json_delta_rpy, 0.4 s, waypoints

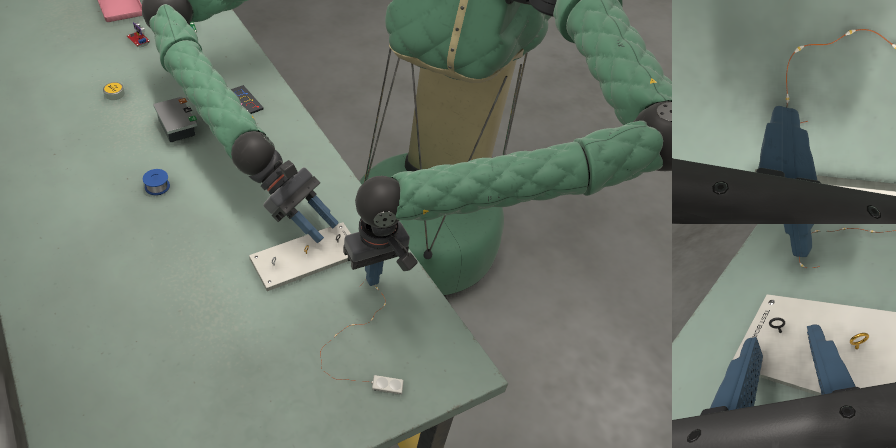R 789 46 834, 9 86 -50, 99 -11 0, 40. L 842 185 826, 0 0 -100, 79 -62 0, 0. Camera 1602 509 1876, -59 -32 -74, -50 87 3

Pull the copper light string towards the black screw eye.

{"right": {"position": {"x": -0.1, "y": -0.1, "z": 0.3}}, "left": {"position": {"x": -0.2, "y": 3.6, "z": -11.8}, "rotation": {"roll": 0.0, "pitch": -0.1, "yaw": 0.0}}}
